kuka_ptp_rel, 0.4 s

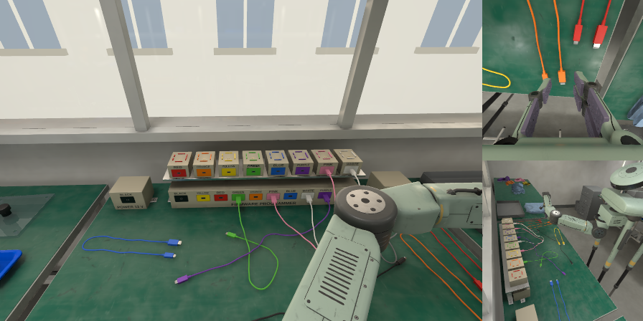R joints 14 94 82 71 -99 -96 73, 601 -482 75, -14 -5 -99, 36 -93 0, 40. Torso joints 597. Base. Camera 243 22 568, 82 21 -54, 25 -97 0

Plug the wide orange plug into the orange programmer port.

PTP_REL {A1 0.43, A2 -0.11, A3 0.03, A4 -0.18, A5 0.13, A6 0.07, A7 -0.23}
